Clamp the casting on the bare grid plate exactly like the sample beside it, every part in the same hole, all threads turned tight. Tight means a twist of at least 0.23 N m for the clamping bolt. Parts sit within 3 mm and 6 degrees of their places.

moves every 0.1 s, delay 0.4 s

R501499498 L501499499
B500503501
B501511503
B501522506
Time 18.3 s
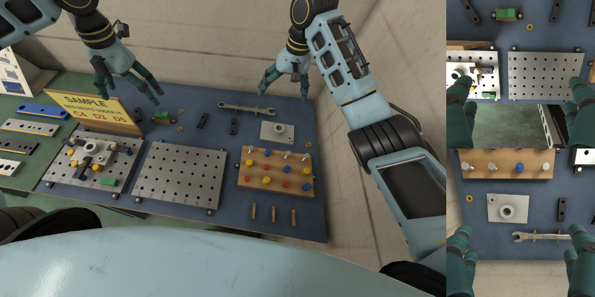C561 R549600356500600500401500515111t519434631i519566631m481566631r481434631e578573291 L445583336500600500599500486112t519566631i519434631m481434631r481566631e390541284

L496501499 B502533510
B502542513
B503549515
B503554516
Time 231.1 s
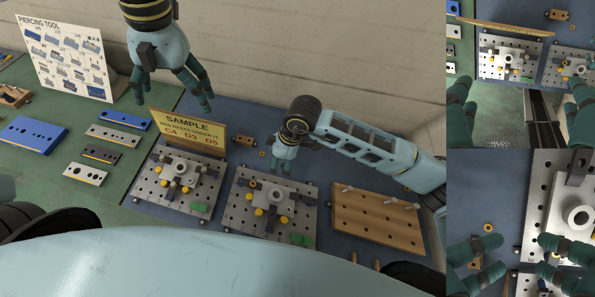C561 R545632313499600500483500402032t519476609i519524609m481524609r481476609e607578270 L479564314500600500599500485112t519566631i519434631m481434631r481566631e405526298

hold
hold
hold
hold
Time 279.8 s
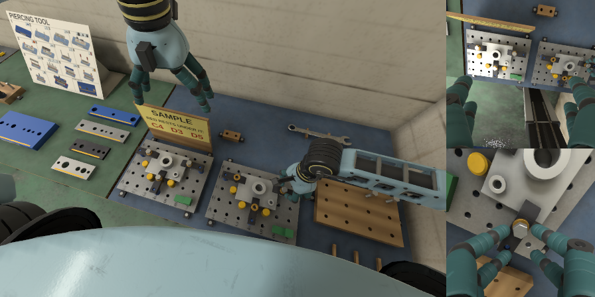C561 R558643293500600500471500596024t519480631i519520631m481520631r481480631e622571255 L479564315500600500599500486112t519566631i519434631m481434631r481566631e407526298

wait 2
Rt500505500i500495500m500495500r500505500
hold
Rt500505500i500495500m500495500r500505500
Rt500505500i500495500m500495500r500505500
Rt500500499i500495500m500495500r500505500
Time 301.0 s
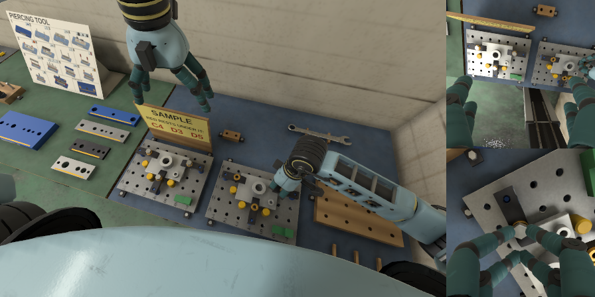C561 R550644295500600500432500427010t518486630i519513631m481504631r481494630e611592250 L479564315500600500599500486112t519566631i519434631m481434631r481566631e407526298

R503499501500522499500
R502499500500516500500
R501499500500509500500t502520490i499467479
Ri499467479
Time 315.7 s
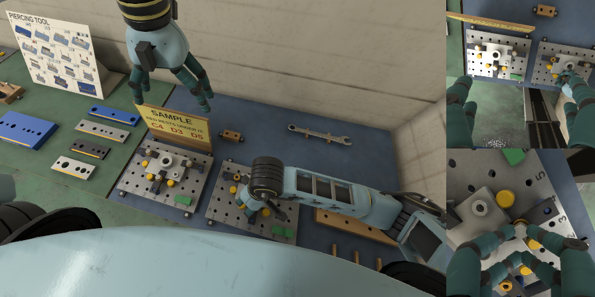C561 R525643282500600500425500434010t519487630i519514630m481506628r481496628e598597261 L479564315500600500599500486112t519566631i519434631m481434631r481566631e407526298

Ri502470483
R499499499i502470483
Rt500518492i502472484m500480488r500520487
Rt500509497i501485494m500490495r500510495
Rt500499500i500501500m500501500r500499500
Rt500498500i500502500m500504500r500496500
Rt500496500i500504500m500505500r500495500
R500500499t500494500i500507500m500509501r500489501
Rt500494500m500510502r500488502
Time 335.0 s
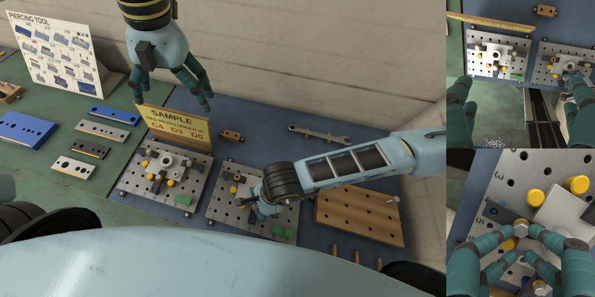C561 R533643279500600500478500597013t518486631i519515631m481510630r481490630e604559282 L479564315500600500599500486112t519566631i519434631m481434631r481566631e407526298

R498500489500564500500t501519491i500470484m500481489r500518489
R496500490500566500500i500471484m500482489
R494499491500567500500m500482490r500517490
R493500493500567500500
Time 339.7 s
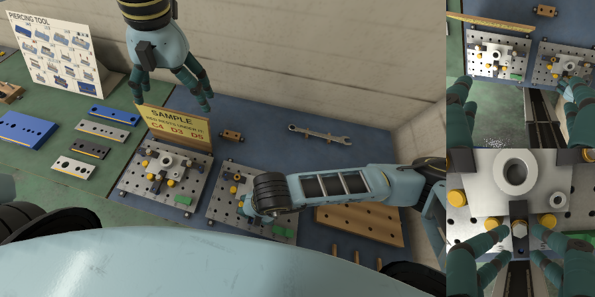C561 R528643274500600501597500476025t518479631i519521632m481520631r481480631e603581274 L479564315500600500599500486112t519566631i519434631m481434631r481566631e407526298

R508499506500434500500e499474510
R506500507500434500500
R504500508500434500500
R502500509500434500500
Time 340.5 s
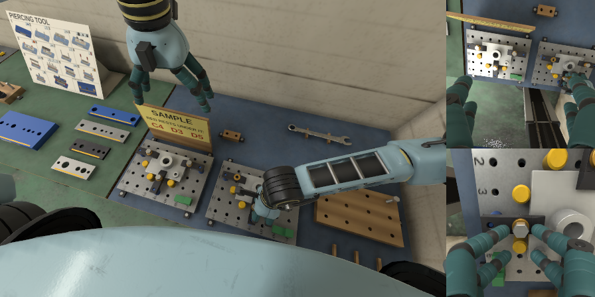C561 R533644278500600500516500599025t518479631i519521632m481520631r481480631e605564280 L479564315500600500599500486112t519566631i519434631m481434631r481566631e407526298

hold
Rt500501500i500498499m500499500
Rt500510500i500494499m500490500r500509500
hold
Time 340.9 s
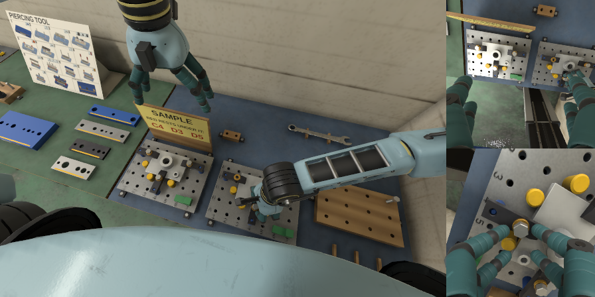C561 R533643279500600500479500598025t518479631i519521632m481520631r481480631e604560282 L479564315500600500599500486112t519566631i519434631m481434631r481566631e407526298

Rt500505500i500495500m500496500r500504500
Rt500499500i500496500m500496500r500504500
Rt500506497i500492497m500493497r500506497
Rt500514494i500481492m500481491r500518492
Rt500521490i500472485m500474485r500526485
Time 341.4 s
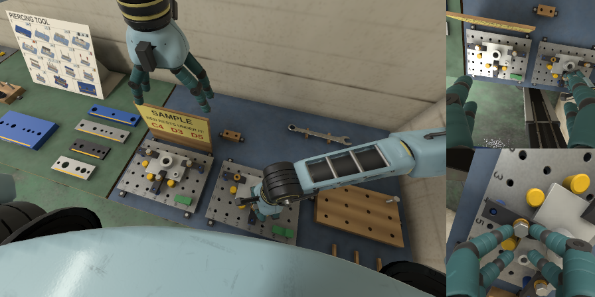C561 R533643279500600500479500598015t518486631i519517631m481514631r481485631e604560282 L479564315500600500599500486112t519566631i519434631m481434631r481566631e407526298

hold
R500499497500514500500r500520488
R500499494500536500500t500518491m500481489r500518489
R499499491500555500500t500518492i500474487m500482490r500518490
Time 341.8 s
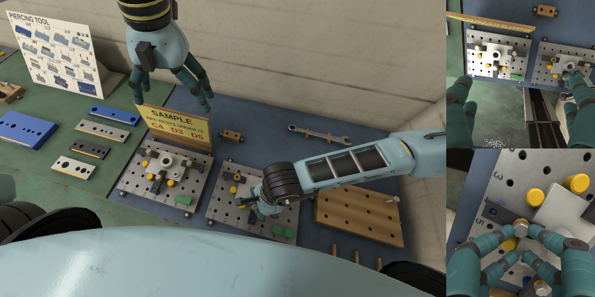C561 R533644279500600500480500598012t518487631i519515631m481507629r481493629e604560282 L479564315500600500599500486112t519566631i519434631m481434631r481566631e407526298

R497500490500564500500t500517492i500475487m500483490r500517490
R496500490500566500500
R494499492500566500500
R493499493500566500500i500476488m500484491r500516491e498521492
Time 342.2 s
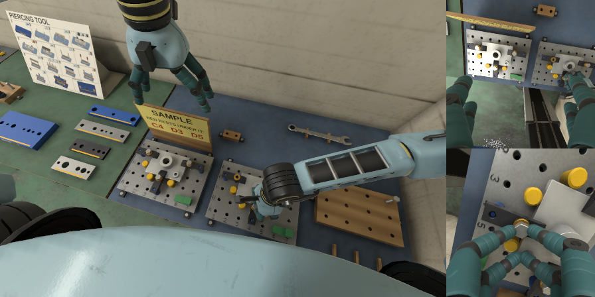C561 R533643278500600500496500600010t518488630i519515631m481505628r481495628e604561282 L479564315500600500599500486112t519566631i519434631m481434631r481566631e407526298

R492500495500566500500e496521493
R491500496501567500500e495521493
R491500498501567500500
R491500500500567500500t501516493
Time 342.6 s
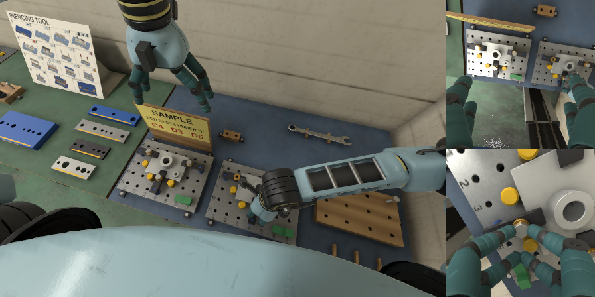C561 R532644275500600500569500572011t518488630i519515631m481505628r481494628e606569278 L479564315500600500599500486112t519566631i519434631m481434631r481566631e407526298

R492500502500566500500
R493499504500566500500
R494500505501566500500
R495500507501566500500
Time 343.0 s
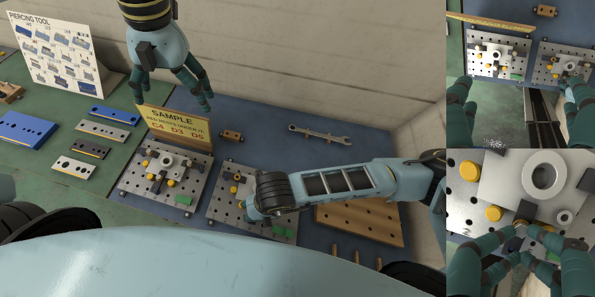C561 R529644274500600500600500498011t518488630i519515631m481505628r481494628e604577275 L480564315500600500599500486112t519566631i519434631m481434631r481566631e407526298

R497500508500566500500
R499500508500567500500i500477489r500515492
R501500508500567500500
R503500508500566499500m500485492
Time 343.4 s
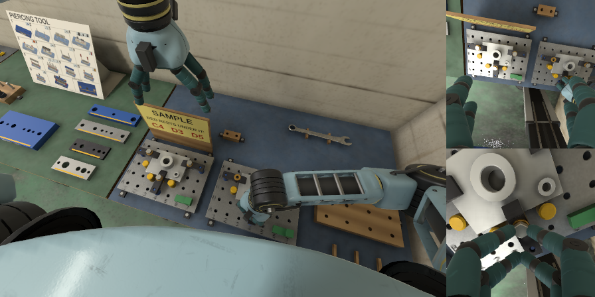C561 R525644275500600500567500426011t519487631i519514631m481505628r481494628e602585272 L480564315500600500599500486112t519566631i519434631m481434631r481566631e407526298

R505500507500566500500
R505500504501552500500e499510489
R504499501501530500500
hold
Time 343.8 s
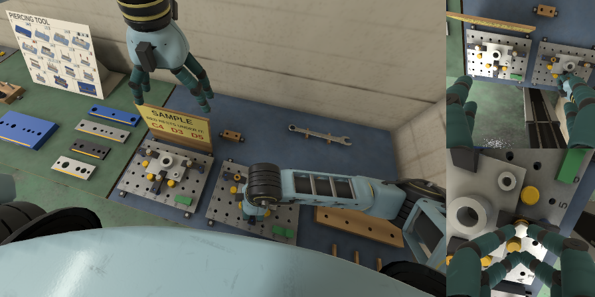C561 R524644279500600500490500400011t519487631i519514631m481505628r481494628e600592266 L479564315500600500599500486112t519566631i519434631m481434631r481566631e407526297

hold
hold
Rt500515493i500479489m500486492r500514492
Rt500507498i500489496m500493497r500507497
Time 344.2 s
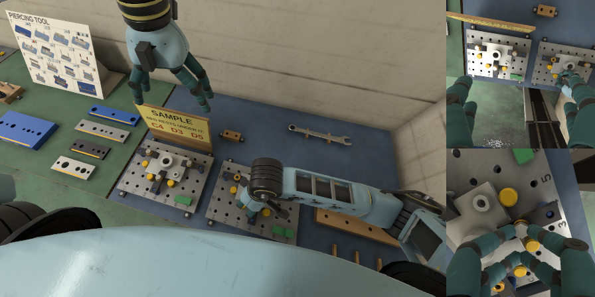C561 R525644282500600500432500427011t519487631i519514631m481505628r481494628e599596262 L479564314500600500599500486112t519566631i519434631m481434631r481566631e407526297

Rt500499500i500501500m500501500r500499500
Rt500498500i500502500m500502500r500498500
R500500498t500496500i500504500m500504500r500496500
Rt500494500i500506500m500509501r500491501
Rt500493500m500511502r500490502
Rt500496500i500502500m500510502r500491502
Rt500499500r500494502
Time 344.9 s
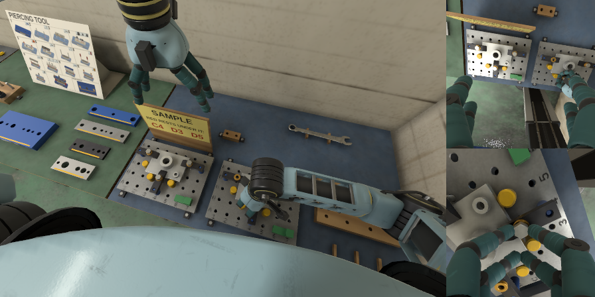C561 R526643282500600500430500429014t518485631i519516631m481507629r481493629e599596262 L479564314500600500599500486112t519566631i519434631m481434631r481566631e407526297

R498500497500486500500m500504501r500496501
R497499494500464500500
R496499491500445500500
R497499490500436500500
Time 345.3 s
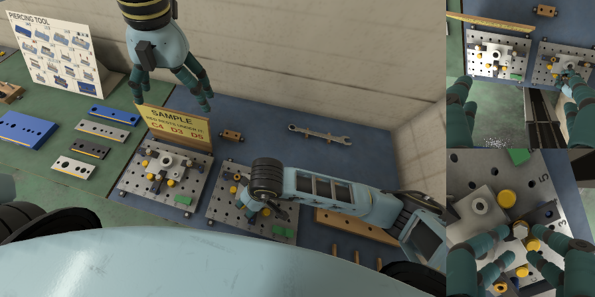C561 R525644282500600500430500428026t518479631i519521631m481516630r481484630e599596262 L479564315500600500599500486112t519566631i519434631m481434631r481566631e407526298

R499500489500434500500
R501500489500434500500
R503500489500435500500
R505499490500435500500
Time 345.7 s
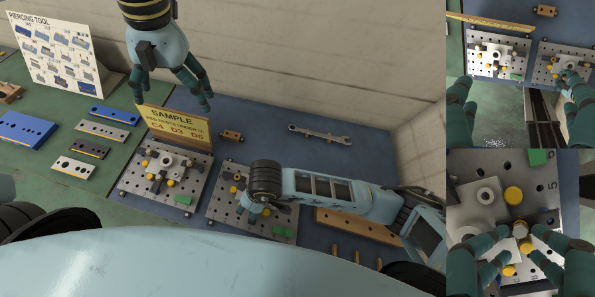C561 R525643280500600500460500408025t518479631i519521631m481520631r481480631e599594265 L479564315500600500599500486112t519566631i519434631m481434631r481566631e407526298

R507499492500435500500
R508499493499434500500
R509500495499434500500
R510500496500434500500
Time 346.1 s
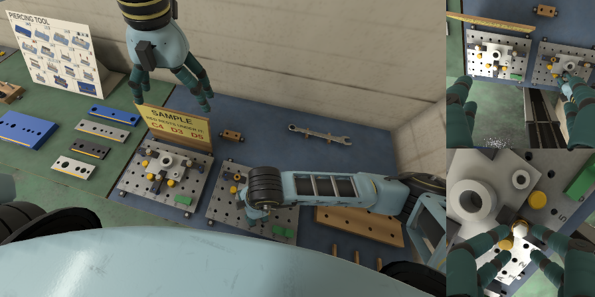C561 R524644276500600500540500408025t518479631i519521631m481520631r481480631e601588270 L479564315500600500599500486112t519566631i519434631m481434631r481566631e407526298

R511500498500434500500e506474510
R511499500500434500500
R510499502500435500500
R508499505500435500500
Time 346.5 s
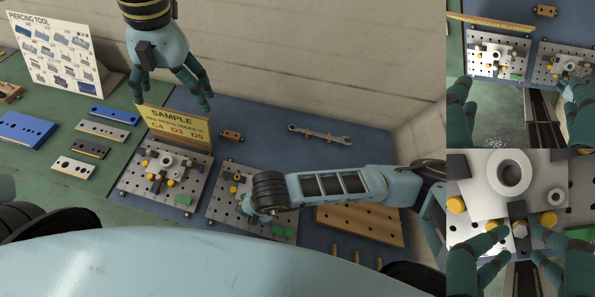C561 R527644274500600500594500467025t518479631i519521631m481520631r481480631e603581274 L479564315500600500599500486112t519566631i519434631m481434631r481566631e407526298

R507500506500434500500
R506500508500434499500
R504499508500434499500
R502499509500435500500
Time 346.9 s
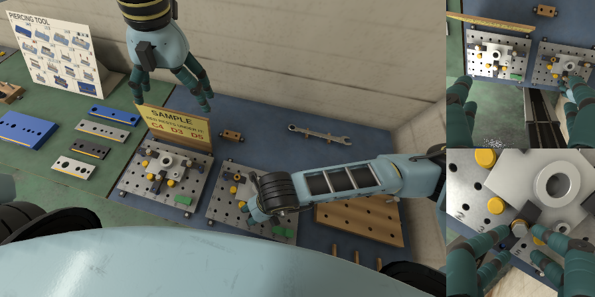C561 R531644274500600500589500546025t518479631i519521631m481520631r481480631e605572277 L479564315500600500599500486112t519566631i519434631m481434631r481566631e407526298

R501499507500449500500
R500500504500471500500
hold
R500499499500497500500
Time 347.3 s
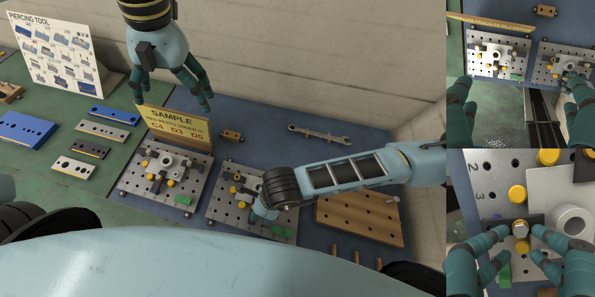C561 R533644277500600500527500596025t518479631i519521631m481520631r481480631e605564280 L479564315500600500599500486112t519566631i519434631m481434631r481566631e407526298

R500499499
hold
Rt500501500i500499500m500499500r500501500
Rt500510500i500490500m500495500r500505500
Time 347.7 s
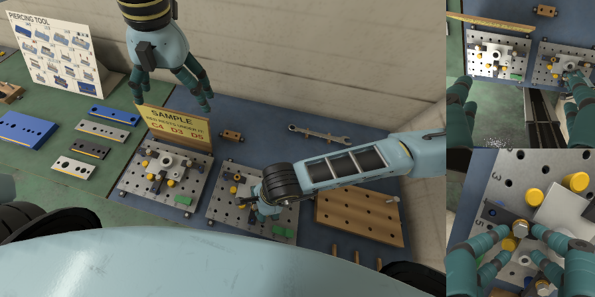C561 R533644279500600500481500598025t518479631i519521631m481520631r481480631e604560282 L479564315500600500599500486112t519566631i519434631m481434631r481566631e407526298

hold
Rt500505500i500495500r500505500
Rt500500499i500501500m500495500r500505500
Ri500500499m500495500r500505500
Rt500502499i500498499m500498500r500502500
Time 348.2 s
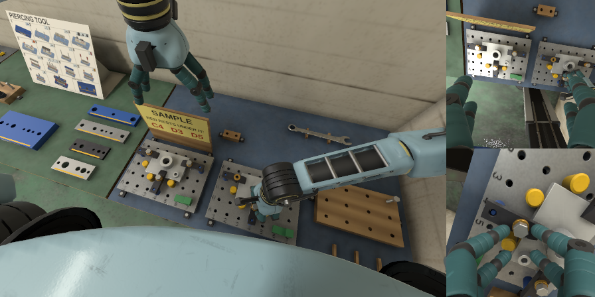C561 R533644279500600500481500598021t518481631i519519631m481519631r481481631e604560282 L479564315500600500599500486112t519566631i519434631m481434631r481566631e407526298

Rt500511497i500484494m500489495r500512495
Rt500519492i500472486m500478487r500522487
Rt500523488i500466480m500472482r500528482
Rt500521489i500469482m500479487r500520487
